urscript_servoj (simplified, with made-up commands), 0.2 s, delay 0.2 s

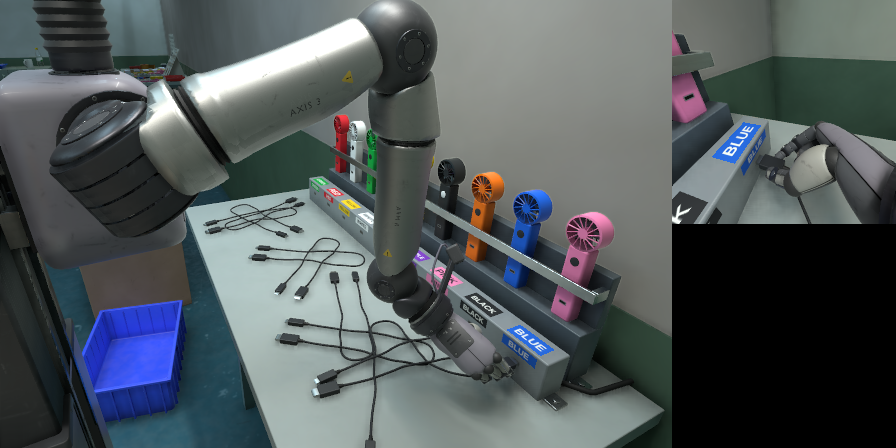R joints 117 7 -1 117 48 55 62, 475 -300 841, 72 -8 -69, -17 -98 -7, 5, tips 12 26 103, 13 50 105, 6 38 53, -8 36 47. Torso joints 777. Base. Camera 51 -567 1269, 45 78 -43, 87 -49 1
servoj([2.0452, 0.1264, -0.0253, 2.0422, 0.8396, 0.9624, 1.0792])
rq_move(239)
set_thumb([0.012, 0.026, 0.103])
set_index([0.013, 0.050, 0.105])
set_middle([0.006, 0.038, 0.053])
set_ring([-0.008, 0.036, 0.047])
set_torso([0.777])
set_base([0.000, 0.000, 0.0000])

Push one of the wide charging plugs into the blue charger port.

servoj([2.0400, 0.1261, -0.0207, 2.0090, 0.8513, 0.9455, 1.0613])
rq_move(255)
set_thumb([0.019, 0.052, 0.092])
set_index([0.019, 0.024, 0.091])
set_base([0.000, 0.000, 0.0004])
